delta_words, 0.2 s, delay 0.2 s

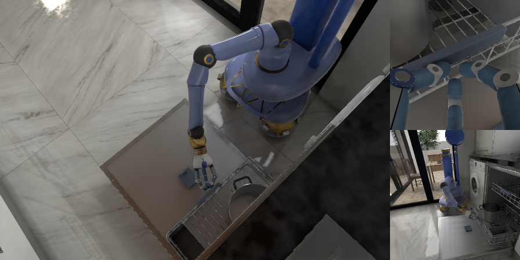R -1 1289 314, 19 47 -86, -90 44 4, 13, tips 0 -14 146, 12 7 146, -13 7 146. Camera 1574, -4 91 42, 100 5 0

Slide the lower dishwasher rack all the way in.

R right 58 near 64 ccw 3 open 4t500494503i500500500m500500500
